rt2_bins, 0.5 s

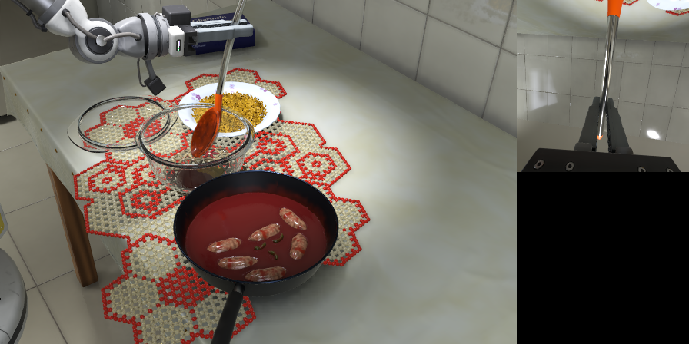R 406 459 293, 78 62 -13, -62 78 0, 11. Camera 601 -445 718, -14 77 -62, 98 18 0

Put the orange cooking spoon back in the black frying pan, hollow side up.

0 143 140 123 114 147 127 255
